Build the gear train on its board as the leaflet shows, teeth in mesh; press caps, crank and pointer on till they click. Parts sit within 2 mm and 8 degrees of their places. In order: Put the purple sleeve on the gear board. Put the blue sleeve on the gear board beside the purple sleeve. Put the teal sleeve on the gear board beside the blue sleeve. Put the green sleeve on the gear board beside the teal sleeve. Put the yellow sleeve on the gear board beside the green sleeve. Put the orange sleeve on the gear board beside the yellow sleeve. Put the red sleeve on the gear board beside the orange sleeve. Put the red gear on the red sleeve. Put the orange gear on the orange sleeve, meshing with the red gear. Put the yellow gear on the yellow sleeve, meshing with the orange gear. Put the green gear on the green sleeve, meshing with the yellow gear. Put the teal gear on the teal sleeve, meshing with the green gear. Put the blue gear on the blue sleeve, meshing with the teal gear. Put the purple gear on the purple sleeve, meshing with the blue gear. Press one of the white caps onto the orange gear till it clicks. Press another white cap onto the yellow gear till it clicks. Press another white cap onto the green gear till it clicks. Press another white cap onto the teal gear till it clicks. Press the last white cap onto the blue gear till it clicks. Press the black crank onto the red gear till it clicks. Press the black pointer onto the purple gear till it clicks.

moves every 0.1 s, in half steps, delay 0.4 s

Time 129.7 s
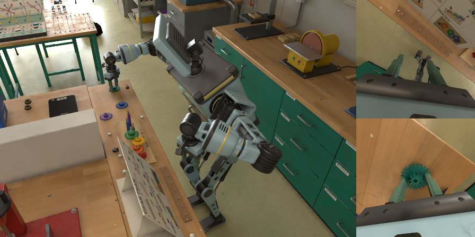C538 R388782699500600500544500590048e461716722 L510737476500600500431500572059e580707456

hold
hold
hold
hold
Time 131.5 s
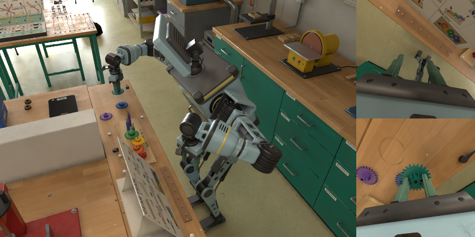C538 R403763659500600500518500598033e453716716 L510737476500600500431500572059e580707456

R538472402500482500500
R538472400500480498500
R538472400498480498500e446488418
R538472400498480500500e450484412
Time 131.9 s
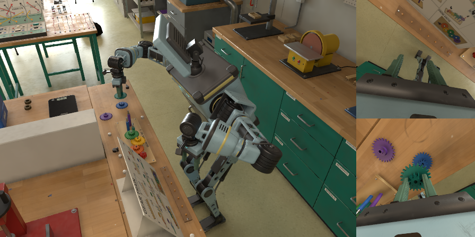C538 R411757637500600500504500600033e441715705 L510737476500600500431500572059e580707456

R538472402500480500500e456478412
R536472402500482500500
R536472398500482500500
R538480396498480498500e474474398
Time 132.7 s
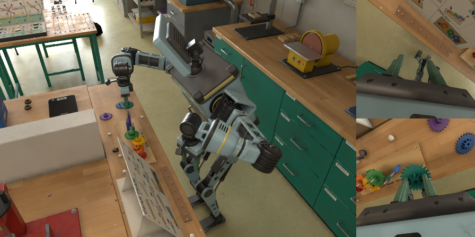C538 R428745594501600500475500597033e422707666 L510737476500600499431500572059e580707456

R512548468498494500500e498524468
R504534488e500516488
R500522498e500508498
R500508500500500500500e500500498
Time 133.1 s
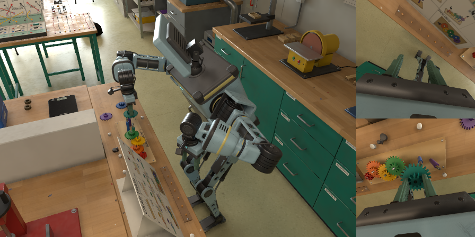C538 R435749575501600500463500593033e420706649 L510737476500600500431500572059e580707456

Re500500498
hold
hold
hold
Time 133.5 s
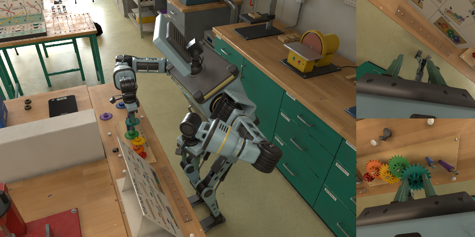C538 R436755572501600500461501592033e420708648 L510737476500600500431500572059e580707456

hold
hold
R500504502
R500510502
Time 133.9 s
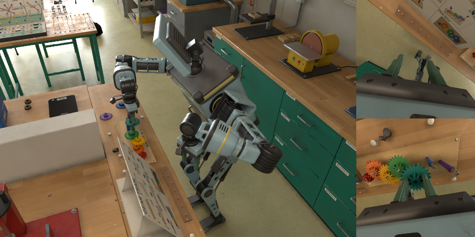C538 R436755572501600500461501592033e420708648 L510737476500600500431500572059e580707456

R500512500
R500512500
R500512500
R500512500
R500510500
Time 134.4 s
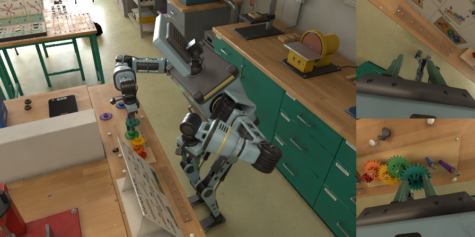C538 R436757572501600500461501592033e420709648 L510737476500600500431500572059e580707456

R500510500
R500512500
R500512500
R498512500
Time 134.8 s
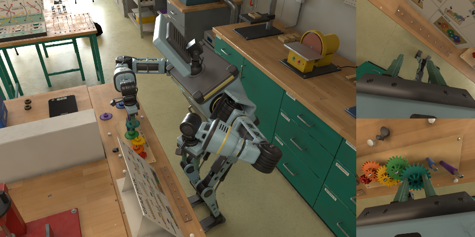C538 R436759572501600500461501592033e420711648 L510737476500600500431500572059e580707456

R500512500
R500512500
R500510500
hold
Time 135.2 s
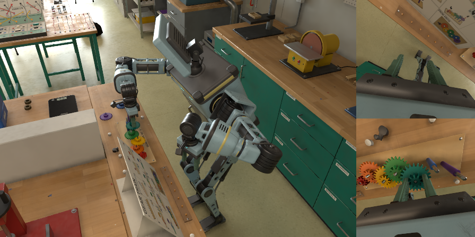C538 R436762572501600500461501592033e420712648 L510737476500600500431500572059e580707456

hold
R500500500
hold
R500500500500500500515
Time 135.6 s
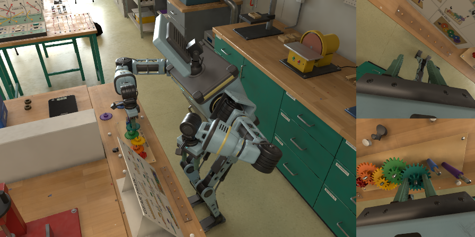C538 R436764572501600500461501592033e420713648 L510737476500600500431500572059e580707456

hold
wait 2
R500494500
R500468502
R496438508
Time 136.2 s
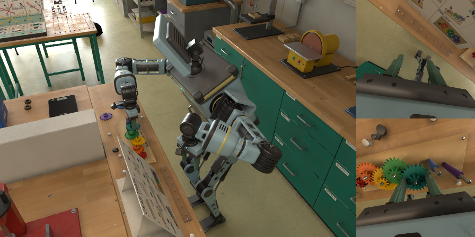C538 R436764572501600500461501592048e420713648 L510737476500600500431500572059e580707456

R490426530500504500500
R480430558500506500500
R470454582500508500500
R466482594502510500500
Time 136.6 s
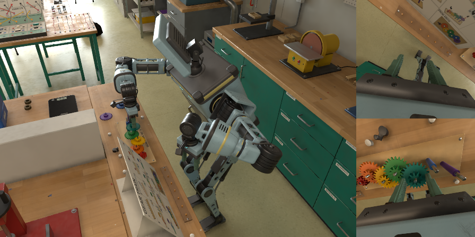C538 R436757573501600500461501592048e420710649 L510737476500600500431500572059e580707456

R464504598502510500500e518506600
R464514600500510500500e526512602
R464522600500512500500e534516604
R464526598500512500500
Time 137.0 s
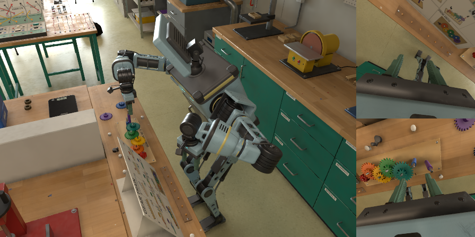C538 R430747588500600499467501594048e422706664 L510737476500600500431500572059e580707456

R464532596502510500500
R464532598502510500500
R464528596500510500500
R464530596500510500500
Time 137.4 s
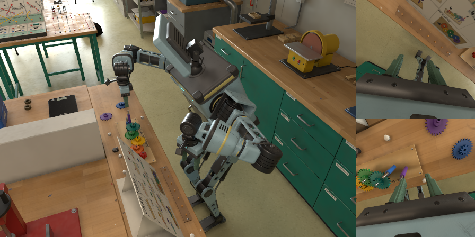C538 R422751610500600499475501597048e429709686 L510737476500600499431500572059e580706456

R464538594500510500500
R466544588502510500500
R470552576502510500500
R478558558500506502500
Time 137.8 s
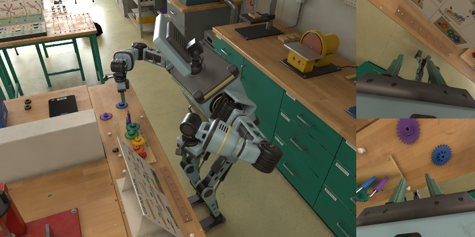C538 R414757631500600499482501598048e440713703 L510737476500600500431500572059e580707456

R488554536500504502500
R494540516
R496522504
hold
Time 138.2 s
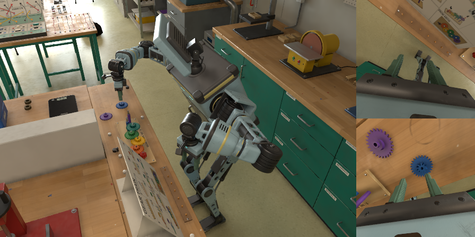C538 R408769647500600500488500599048e449716713 L510737476500600500431500572059e580707456

hold
hold
hold
R502522498
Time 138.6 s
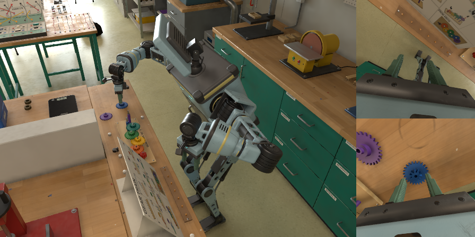C538 R407774650500600500489500599048e450717714 L510737476500600500431500572059e580707456

R502540500
R502540502
R500528502
R500516500
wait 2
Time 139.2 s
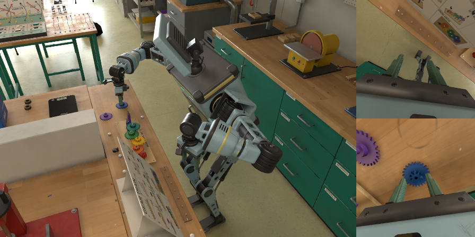C538 R408780650500600500489500599048e450718714 L510737476500600500431500572059e580707456

R500498500500500500474
hold
hold
hold
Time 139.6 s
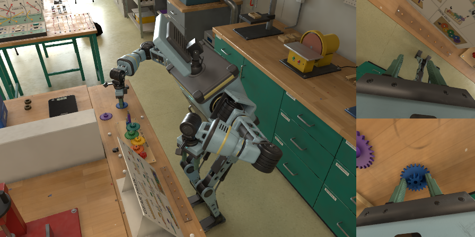C538 R408783650500600500489500599048e450718714 L510737476500600500431500572059e580707456

hold
hold
R502474494
R506448482500498500500
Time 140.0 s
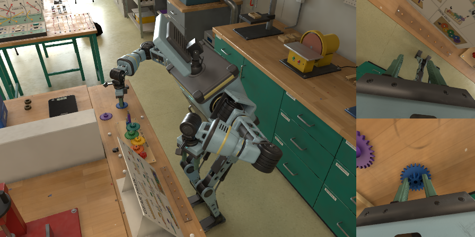C538 R408782650500600500489500599033e450718714 L510737476500600500431500572059e580707456

R512432458500496500500
R518428436500494500500e460484464
R522432420500490498500
R526438412500490500500
R528446408500490500500
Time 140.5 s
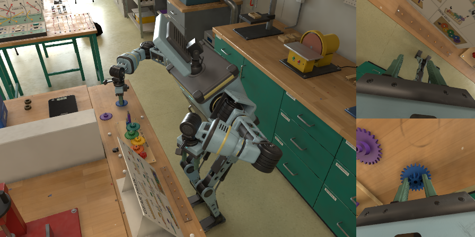C538 R409773645500600500488500599033e448717712 L510737477500600500431500572059e580706456

R526450406500488500500
R526450404500488498500
R528452404500490498500e452474412
R526452404500490500500e460466414
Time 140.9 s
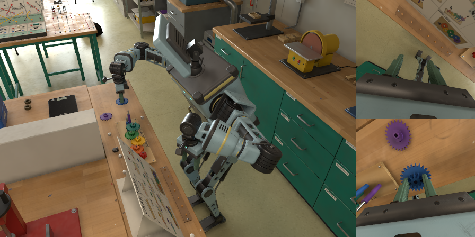C538 R413761630499600500482500598033e440715704 L510737476500600500431500572059e580707456

R528454402500490500500
R528466400500488500500
R528480400500488500500
R524506414498490500500
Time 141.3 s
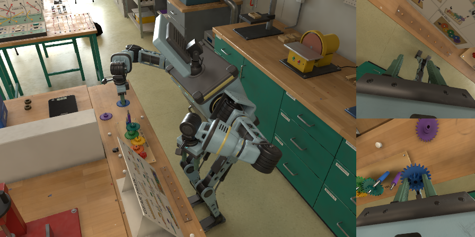C538 R420749606500600500473500596033e427708682 L510737476500600499431500572059e580707456

R518530436498494500500
R508540464498496500500
R502534486
R500520498
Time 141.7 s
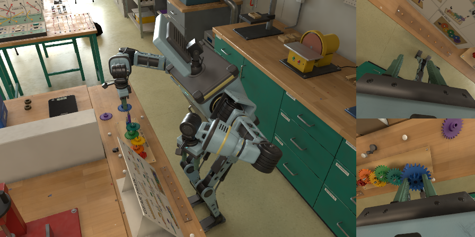C538 R426745586500600500465500594033e421705661 L510737476500600500431500572059e580707456

hold
hold
hold
hold
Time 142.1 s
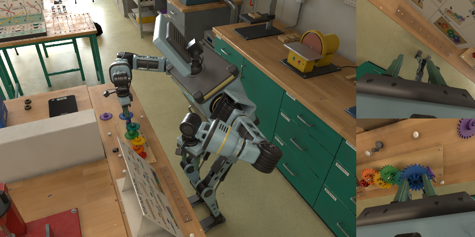C538 R427752581500600500463500593033e421709657 L510737476500600500431500572059e580707456

R500502502
R502506502
R502510500
R500512500e500498500
R500512500
R500510500
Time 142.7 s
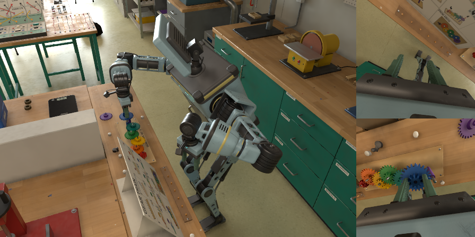C538 R427752581500600500463500593033e421709658 L510737476500600500431500572059e580707456

R500510500
R500512500
R500512500
R500510500
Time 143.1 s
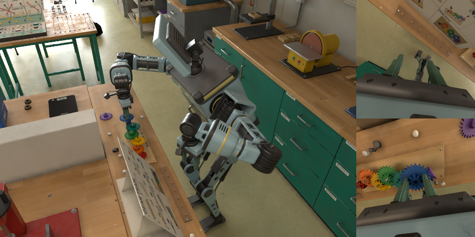C538 R427755581500600500463500593033e421709658 L510737476500600500431500572059e580707456

R500510500
R500512500
R500512500
R500510500
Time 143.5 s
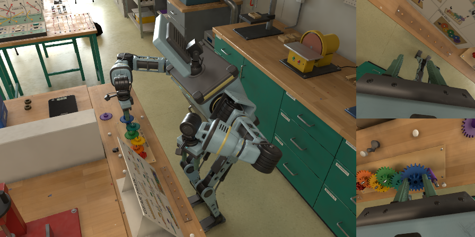C538 R427757581500600500463500593033e421710658 L510737476500600500431500572059e580707456

R500510500
R500510500
hold
hold
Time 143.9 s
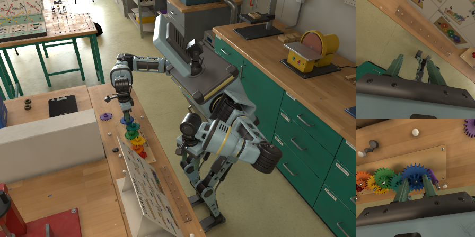C538 R427760581500600500463500593033e420712658 L510737476500600500431500572059e580707456

R500500500502500500515
hold
R500500500500500500500
hold
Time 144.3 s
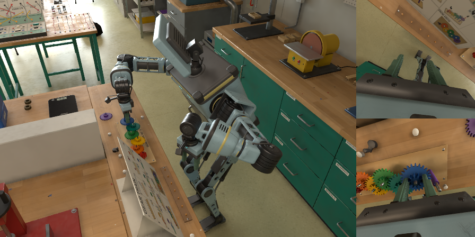C538 R427761581500600500463500593033e420713658 L510737476500600500431500572059e580707456

R500496500
R498470500
R494444506500500500494
R476440524
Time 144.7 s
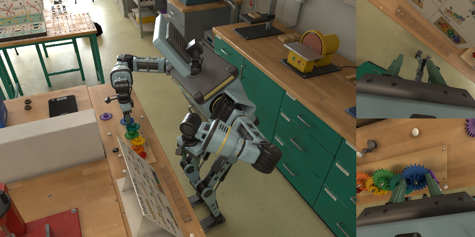C538 R427761581500600500463500593048e420713658 L510737476500600500431500572059e580707456

R456454546
R440480562
R434506568e512506562
R432526568e514510560
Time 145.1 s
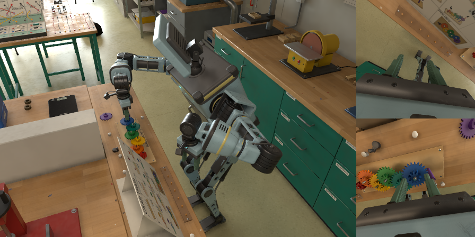C538 R425752583500600500463500593042e421709660 L510737476500600500431500572059e580707456

R434532566
R436536564
R436542564500502500500
R436542562
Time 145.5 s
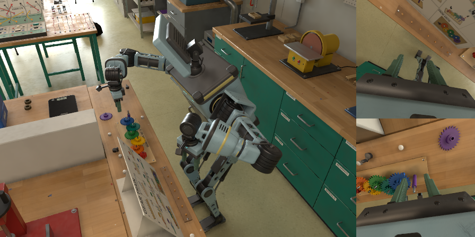C538 R411752597500600500463500593042e423709673 L510737476500600500431500572059e580707456

R438544560
R446548552
R460550540
R476544526
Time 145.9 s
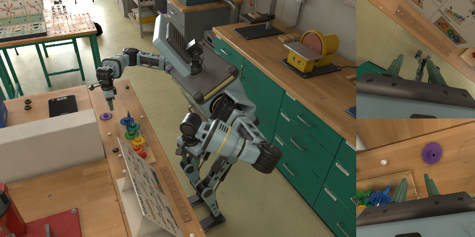C538 R399759609501600500464500593042e426713680 L510737476500600500431500572059e580707456

R488534512
R494518504
R498506500
hold
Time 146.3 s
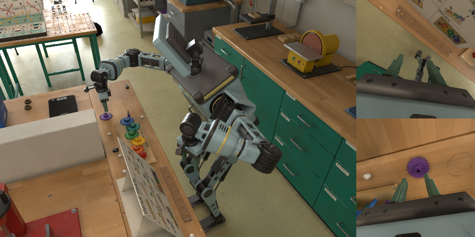C538 R388770620501600500464500593042e428718686 L510737476500600500431500572059e580707456

hold
hold
R500516500
R500532500
R498540502e502506502
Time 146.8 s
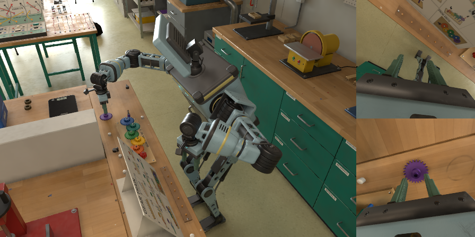C538 R388773621500600500464500593042e428719686 L510737476500600500431500572059e580707456

R498538500
R498526500
R500518500
R500508500
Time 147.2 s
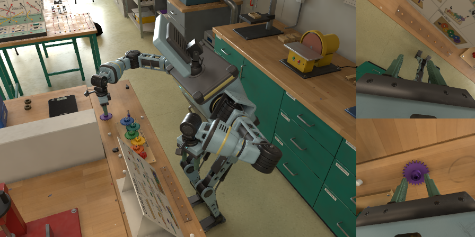C538 R388777621500600500464500593042e428720686 L510737476500600500431500572059e580707456

hold
hold
R500500500500500500474
hold
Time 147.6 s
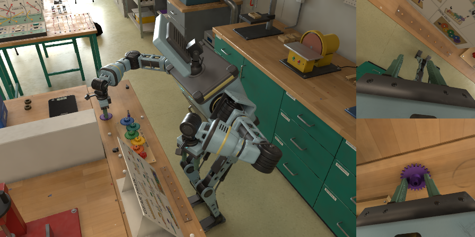C538 R388782621500600500464500593042e428721686 L510737476500600500431500572059e580707456

hold
hold
hold
hold
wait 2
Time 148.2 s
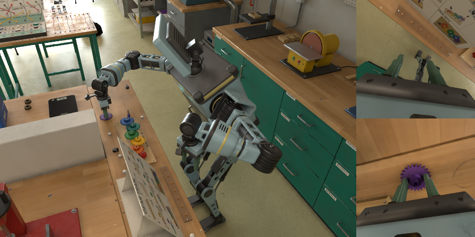C538 R388783621500600500464500593028e429721686 L510737476500600500431500572059e580707456

R510476494
R524452486500502500500
R542436472
R560430460500502500500
R568428454500502500500
R570430454500504500500
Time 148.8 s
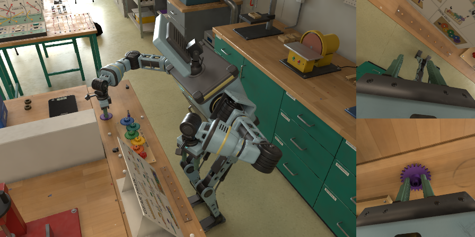C538 R389779620500600500464500593027e429720686 L510737476500600500431500572059e580707456

R572430454
R570432454500502498500e488468470
R572432452500502498500e486464458
R572440452502504498500e486466454
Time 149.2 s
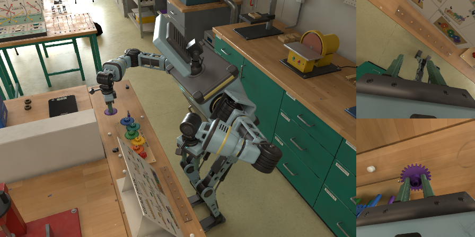C538 R402764611499600500466500594027e427715684 L510737476500600500431500572059e580707456

R568462454e488474458
R560486460500502500500
R538510474
R516524490
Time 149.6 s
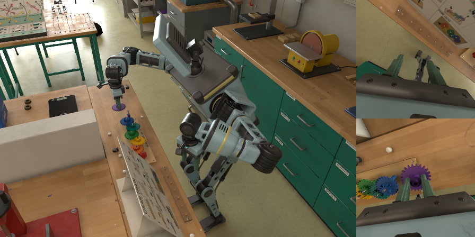C538 R417750601500600500468500595027e424708676 L510737476500600500431500572059e580707456

R502518498
hold
hold
hold
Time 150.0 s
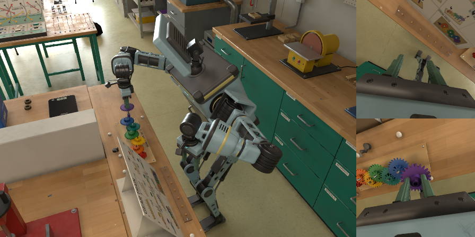C538 R428748594500600500469500595027e423707670 L510737476500600500431500572059e580707456

R500502500
hold
R500504500
R500508500
R500512500
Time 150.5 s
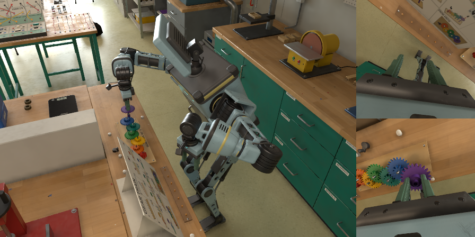C538 R427749594500600500469500595027e423707670 L510737476500600500431500572059e580707456

R500512500
R500510500
R500510500
R500510500
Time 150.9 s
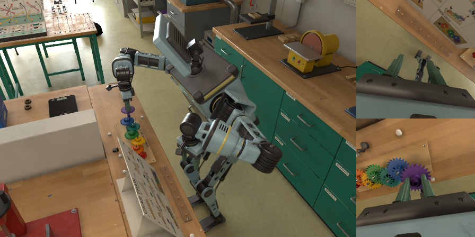C538 R428751594500600500469500595027e423708670 L510737476500600500431500572059e580707456

R500510500
R500510500
R500510500
R500510500
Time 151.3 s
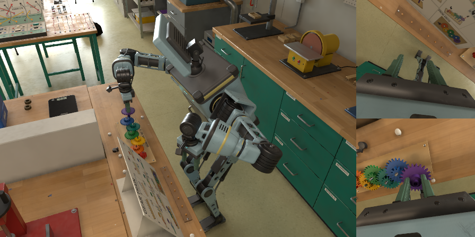C538 R428753594500600500469500595027e423709670 L510737476500600500431500572059e580707456

R500510500
R500510500
R500510500
R500508500
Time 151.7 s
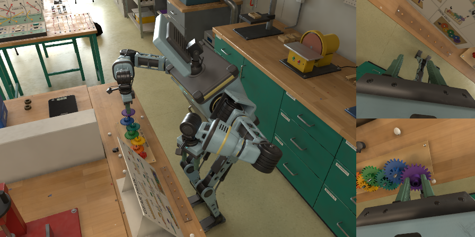C538 R428756594500600500469500595027e423711670 L510737476500600500431500572059e580707456

hold
R500502500
hold
hold
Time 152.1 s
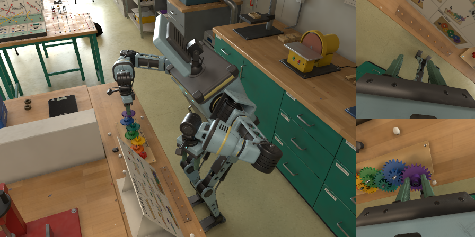C538 R428758594500600500469500595027e423712671 L510737476500600500431500572059e580707456

R500502500500502498515 L488502524498494502472
R500496500 L472506552494488506500
R498470502500500500500 L458508576492482508500
R500442508500500500518 L448510588490478508500
R500428530500500500500 L442512590490478508500
R498430554 L436514590488478508500e380446510
